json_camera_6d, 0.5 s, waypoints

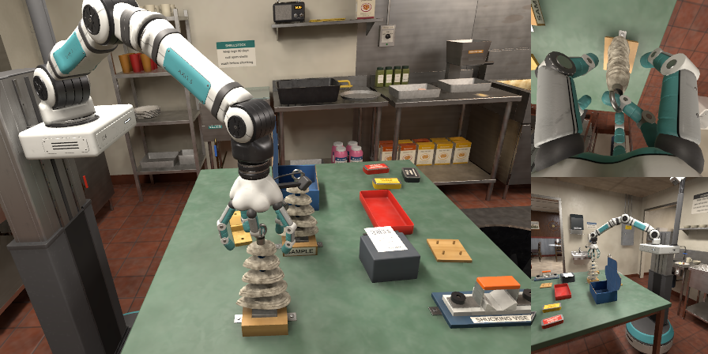R -13 130 735, 6 91 41, -72 32 -62, 74, tips 0 -59 147, 56 -18 147, -8 -15 122, -35 48 147, -56 -18 147. Base. Camera 633, -5 -91 -41
{"arm": {"position": [-0.013, 0.130, 0.735], "rotation": [0.697, 0.257, -0.670, -0.715, 0.320, -0.621], "gripper": 0.074, "thumb": [0.000, -0.059, 0.147], "index": [0.056, -0.018, 0.147], "middle": [-0.008, -0.015, 0.122], "ring": [-0.035, 0.048, 0.147], "little": [-0.056, -0.018, 0.147]}, "base": [0.000, 0.000, 0.000]}

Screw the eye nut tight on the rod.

{"arm": {"position": [-0.012, 0.129, 0.735], "rotation": [0.619, 0.289, -0.731, -0.784, 0.288, -0.550], "gripper": 0.070, "thumb": [0.000, -0.060, 0.147], "index": [0.057, -0.018, 0.147], "middle": [-0.008, -0.006, 0.124], "ring": [-0.034, 0.048, 0.147], "little": [-0.057, -0.018, 0.147]}, "base": [0.000, 0.000, 0.000]}
